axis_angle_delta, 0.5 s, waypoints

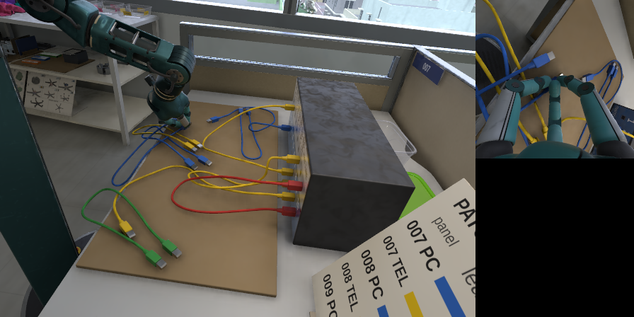R 294 7 27, 51 30 -81, 79 -54 30, 6, tips 0 -16 151, 11 6 155, 5 -3 144. Base. Camera -55 -687 442, 52 64 -57, 81 -59 7

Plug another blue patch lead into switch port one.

position: -1.2 -0.8 2.0; rotation: -0.54 0.84 0.04 0.3; gripper: 0.7; thumb: 0.0 -0.5 0.0; index: 0.5 0.3 -0.1; middle: -0.8 0.5 0.3
